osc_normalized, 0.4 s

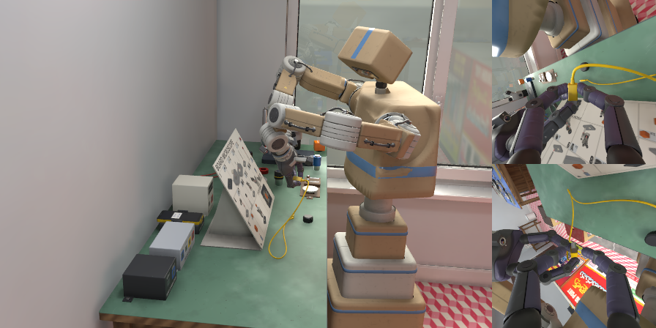R 325 156 191, -18 76 -62, -29 -64 -71, 24, tips 0 -21 146, 0 19 147. L 308 177 185, -39 -54 -75, 30 69 -65, 8, tips 0 11 145, 0 -14 146. Base. Camera 480 1769 785, 0 -95 -33, -100 0 1

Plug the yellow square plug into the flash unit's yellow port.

[0.097, -0.197, 0.142, 0.000, 0.000, 0.000, 0.62, 0.000, 0.000, 0.000, 0.000, 0.000, 0.000, 0.009, 0.020, -0.009, 0.011, -0.004, 0.014, 1.00, 0.000, 0.000, 0.000, 0.000, 0.000, 0.000, 0.000, 0.000, 0.000]
